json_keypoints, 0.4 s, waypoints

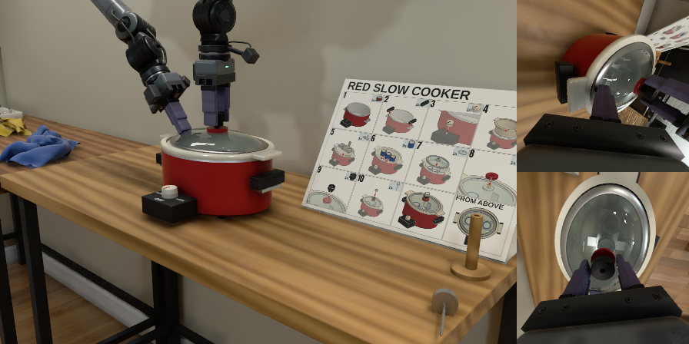R 337 -145 189, 1 0 -100, -91 -41 -1, 47. L 330 -33 154, 3 -65 -76, 4 -76 65, 0. Base. Camera -361 -991 369, 67 69 -26, 72 -70 0
{"right": {"points": [336.2, -145.2, 309.1, 367.6, -131.1, 189.2, 306.2, -159.1, 188.9]}, "left": {"points": [326.2, 45.1, 245.1, 330.7, -40.5, 160.5, 329.9, -25.3, 147.5]}, "base": [0.0, 0.0, 0.000]}

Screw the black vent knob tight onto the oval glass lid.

{"right": {"points": [336.7, -145.6, 309.2, 344.6, -112.2, 189.4, 329.2, -177.9, 189.1]}, "left": {"points": [325.7, 44.7, 239.9, 330.0, -40.3, 154.7, 329.2, -24.6, 141.5]}, "base": [0.2, 0.1, 0.001]}
